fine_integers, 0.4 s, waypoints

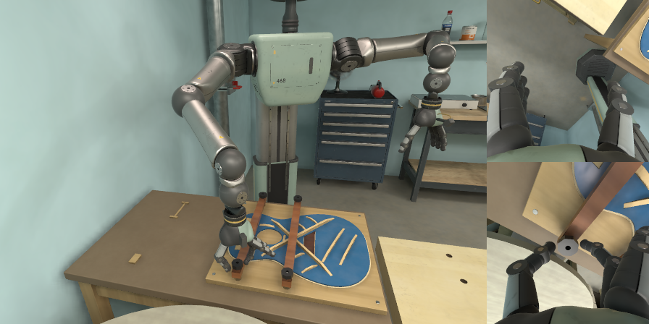R 606 -316 78, 0 0 -100, -25 97 0, 39, tips 0 -29 145, 23 101 131, 0 28 147, -23 102 129. L 371 414 276, -1 1 -100, 0 -100 -1, 126, tips 0 76 145, 23 -74 147, 0 -74 147, -23 -74 147. Base. Camera 1226 -391 670, -90 15 -41, 17 98 -3
60569,-31649,7773,4007,-31132,7,3931,0,-2944,14471,2303,10105,13060,0,2757,14671,-2303,10243,12940,37088,41424,27584,-31355,14,130,12610,0,7573,14486,2303,-7409,14653,0,-7409,14653,-2303,-7408,14653,0,0,0

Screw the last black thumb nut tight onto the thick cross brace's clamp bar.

60663,-31702,7795,16351,-26758,22,3937,0,-2956,14461,2303,10295,12862,0,2753,14669,-2303,10191,13015,37103,41427,27571,-31357,12,149,12610,0,7576,14485,2303,-7410,14652,0,-7410,14652,-2303,-7410,14652,2,-10,1
